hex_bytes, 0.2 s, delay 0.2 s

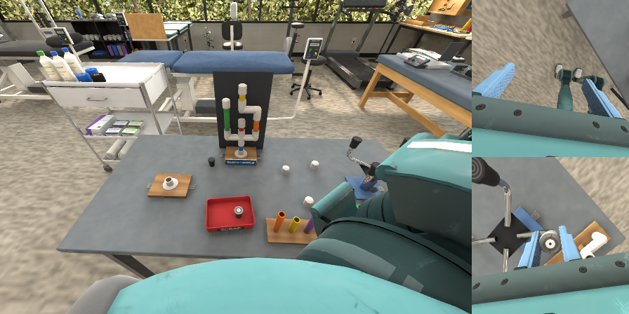R 606 392 352, 16 96 24, 82 0 -57, 29. L -502 260 55, 0 100 0, 82 0 57, 110. Base. Head -34 44. Camera 580, 0 69 72, 100 0 0

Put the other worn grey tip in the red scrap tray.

83D80872D81A7FA7EDBE7800800800800800800000800800800800800
